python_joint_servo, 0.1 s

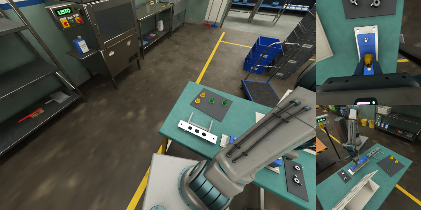R joints 37 24 -28 121 18 39 33, 269 -360 93, 0 0 -100, -94 33 0, 23. Torso joints 563. Base. Camera -2 163 689, 62 11 -78, 17 -98 0
arm.servo_j([0.638, 0.418, -0.482, 2.114, 0.308, 0.679, 0.582])
arm.gripper.move(0.023)
torso.move(0.563)
base.move(0.000, 0.000, 0.000)

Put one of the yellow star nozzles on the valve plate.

arm.servo_j([0.647, 0.440, -0.469, 2.121, 0.327, 0.651, 0.569])
arm.gripper.move(0.017)
